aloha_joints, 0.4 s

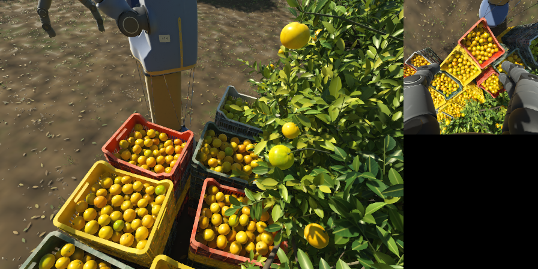R joints 7 145 13 110 -78 58 30, 515 -475 1638, 5 5 -100, -2 100 5, 135, tips 0 -80 177, 15 78 178, -15 78 178. Torso joints 871. Camera 1353 -400 1953, -56 32 -76, 41 91 8
[0.119, 2.525, 0.227, 1.916, -1.368, 1.021, 0.530, 0.89, 0.000, -0.080, 0.177, 0.015, 0.078, 0.178, -0.015, 0.078, 0.178, 0.871]

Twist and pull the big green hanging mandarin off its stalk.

[0.230, 2.318, 0.208, 1.991, -1.168, 0.912, 0.683, 0.71, 0.000, -0.070, 0.177, 0.015, 0.060, 0.178, -0.015, 0.060, 0.178, 0.872]
